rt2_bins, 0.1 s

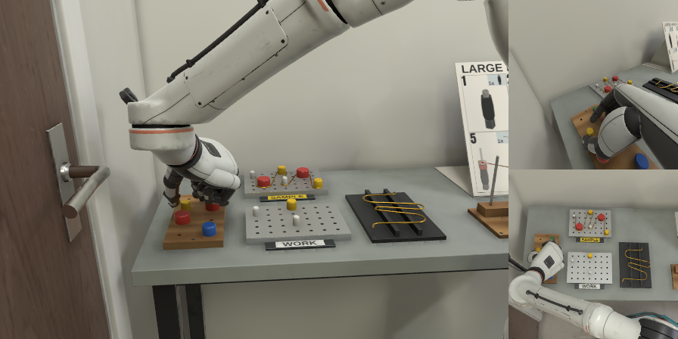R 752 -91 867, 56 -18 -81, -30 -95 0, 17, tips 21 39 176, 22 94 178, 9 62 105, -14 57 94, -30 56 85. Camera 222 514 1196, 49 -80 -33, -86 -51 -3

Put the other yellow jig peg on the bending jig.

0 128 129 125 128 128 128 232 128 130 128 128 126 128 128 128 128 128 128 128 128 128 128
